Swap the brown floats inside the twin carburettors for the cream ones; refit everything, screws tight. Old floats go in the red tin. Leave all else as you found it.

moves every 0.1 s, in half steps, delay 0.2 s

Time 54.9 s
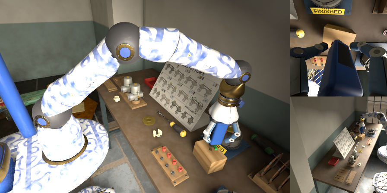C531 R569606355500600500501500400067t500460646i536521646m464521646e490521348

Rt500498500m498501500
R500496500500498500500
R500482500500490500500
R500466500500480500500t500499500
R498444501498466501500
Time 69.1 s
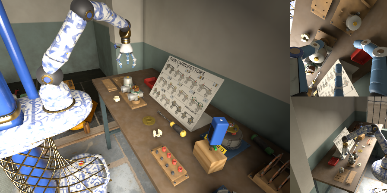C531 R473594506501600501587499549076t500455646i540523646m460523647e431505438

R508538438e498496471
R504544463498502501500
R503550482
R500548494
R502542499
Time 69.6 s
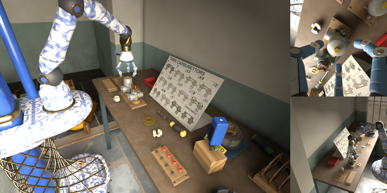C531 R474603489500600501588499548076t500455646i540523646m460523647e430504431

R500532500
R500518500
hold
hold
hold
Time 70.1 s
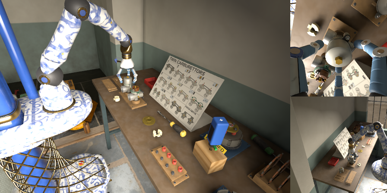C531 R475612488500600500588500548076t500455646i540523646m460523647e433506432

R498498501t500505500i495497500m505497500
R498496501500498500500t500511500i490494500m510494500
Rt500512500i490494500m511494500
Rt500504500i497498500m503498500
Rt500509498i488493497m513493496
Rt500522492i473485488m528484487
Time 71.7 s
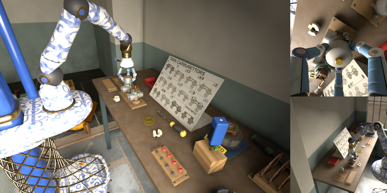C531 R474609488500600500587500549050t500468646i529517646m471517646e432505432

Rt500522491i470483485m530482484
R500498500
R500496500
R500482500
R500468500
R498464501
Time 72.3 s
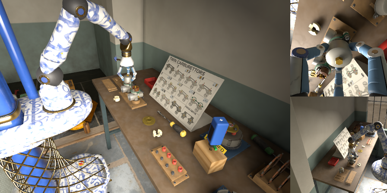C531 R474607488500600500587500549050t500468646i529517646m471517646e431504432

R498468501
R500480500
hold
hold
hold
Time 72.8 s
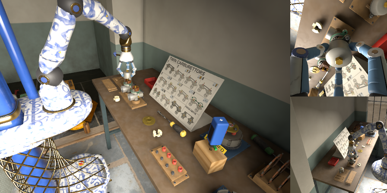C531 R474601488500600500587500549050t500468646i529517646m471517646e428502431

R497484505500502500500
R494472516502502499500
R488484547
R482504578e528520534
R478520600e539530549
R475526605e538534560
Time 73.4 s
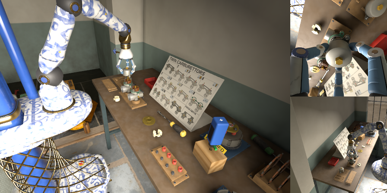C531 R472598495501600501588499548050t500468646i529517646m471517646e430504435

R474530607501500498500e533538568
R475534605
R475538605
R475540603
R475540603
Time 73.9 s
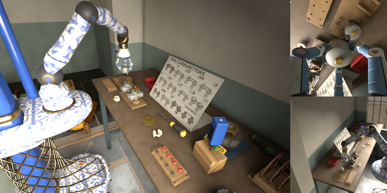C531 R466606524501600500588499548050t500468646i529517646m471517646e438515455

R475540598
R479542583
R485542564
R491540544
R495542526
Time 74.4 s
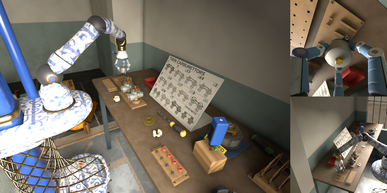C531 R459618549501600500588499548050t500468646i529517646m471517646e438531475

R497544511e509526510
R499544502
R502540499i469484484m531483484
R500532500
R500516500
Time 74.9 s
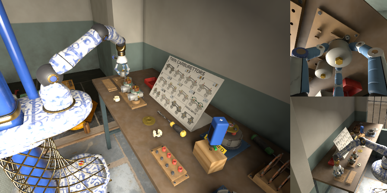C531 R458630554501600501588499548050t500468646i529517646m471517646e440538480

hold
hold
hold
R500500500t500517494i473486489m521488491
Rt500503502i487494499m513493499
Rt500478506i514509506m491506504
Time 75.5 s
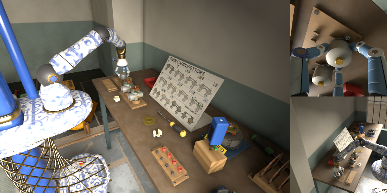C531 R458633554501600501588499548050t500468646i529517646m471517646e440539480

Rt500460503i536521502m469518503
Rt500456498m465520500
Ri526514496m471516497
Rt500487497i514508496m483510496
Ri508504497m491505497
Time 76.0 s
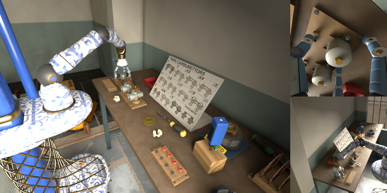C531 R458633554501600501588499548132t500423648i563537649m438536649e440539480

hold
Rt500499499
R500488500t500510500i496497500m504498500
R500470500t500513500i491494500m510495500
R499452498t500512500i490494500m510494500
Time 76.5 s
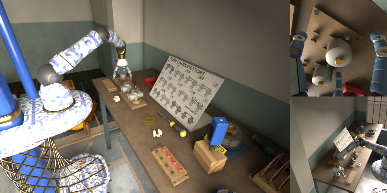C531 R458632554501600501588499548142t500421647i569540647m430540647e440539480

R496436499t500507499i490495499m509495499
R481430497t500505500i490495500m509495500
R460426497t500504500i490494500m510494500
R439422496499500502500t500505500i489494500m510494500
R422418495t500506500i490494500m510494500
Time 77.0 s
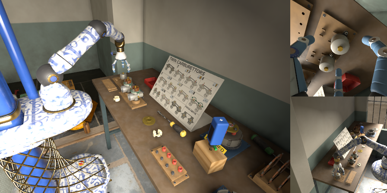C531 R454616553501600501588498548110t500435647i553531647m446531647e436529476

R422424495t500508500i490494500m510494500e467456484
R430434495t500508500i490494498m510494499e472466487
R449450496498500501500t500508500i490494494m510494495
R466466497t500508500i490494490m510494491
R481482499t500509499i489494488m511494487
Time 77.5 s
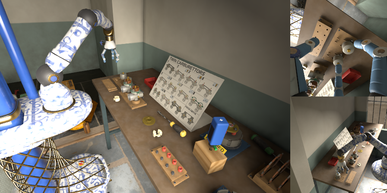C531 R435597552501600501588499548077t500447647i537521644m462522645e427518472

Rt500511496i490494492m510494491
Rt500512491i495497496m508495495
Rt500512488m503498498
Rt500512490i497499499m503498499
Rt500509495m502499500
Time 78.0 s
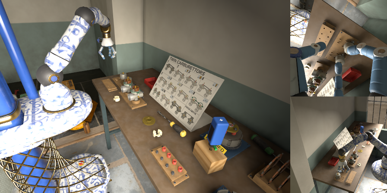C531 R433594552500600500588500548046t500464638i525514633m476514633e426517472

Rt500504500i496498498m504498498 B500495500
Rt500504500i488492493m513493493 B499488500
Rt500496500i500500501m500501500 B499479500
Rt500500498m496502502 B499470499
Rt500501499 B498462499
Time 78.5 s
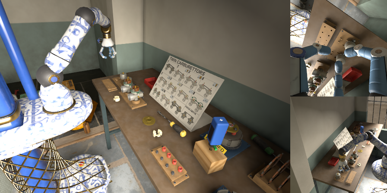C531 R435595548500600500588500548027t500473634i517509629m484509629e428517468

B497456500
Rt500502500 B497450500
B497446499
B497442499
B497440499
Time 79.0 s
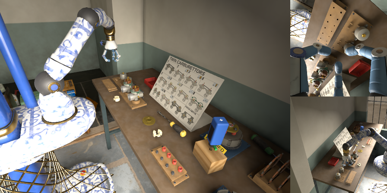C531 R447595525500600500588500548036t500474633i522513633m477513632e440517445

B497440499
B497441499
B497442500
B498445500
B498450499
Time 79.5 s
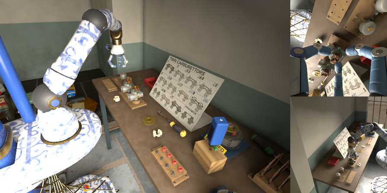C531 R462595496500600500588500547036t500474633i522513633m477513632e455517416

B498456499
B498463500
B498471500
B499479500
B499487500
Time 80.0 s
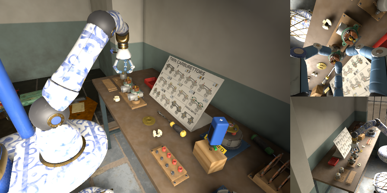C531 R473594476500600500588500547036t500474633i522513633m477513632e465517396

hold
hold
hold
hold
hold
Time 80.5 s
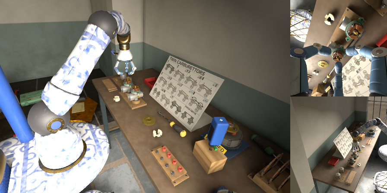C531 R474595473500600500588500547036t500474633i522513633m477513632e467517393

hold
hold
Re488494503
Re474488505
Re467486507
Re465486508
